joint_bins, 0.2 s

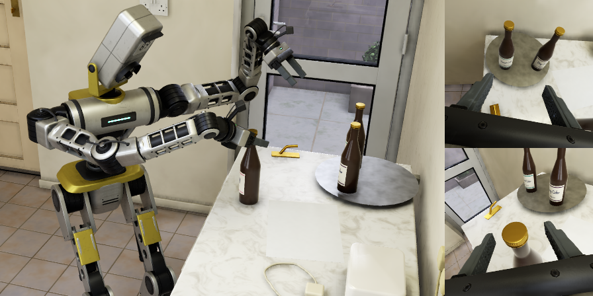R joints 88 -17 -57 49 -75 63 -42, 448 287 1112, -15 88 -45, 99 17 1, 76. L joints 149 96 -84 110 -109 113 27, 298 552 1210, 65 39 -66, 51 -86 0, 76. Torso joints 347. Camera 1825 -700 1922, -75 48 -45, 52 85 3

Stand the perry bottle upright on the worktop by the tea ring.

138 140 131 141 129 132 145 176 128 128 128 128 128 128 128 177 128
